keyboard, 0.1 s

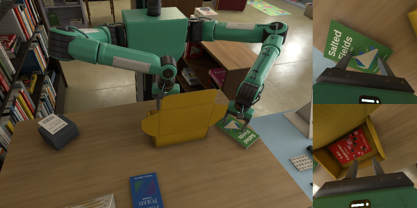R 51 611 647, 0 100 0, -100 0 4, 42. L 394 720 647, 0 100 -1, -81 0 58, 79. Base. Camera 750, 2 67 74, 100 -3 0

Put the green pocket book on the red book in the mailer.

L> a11 w10 q3 z2
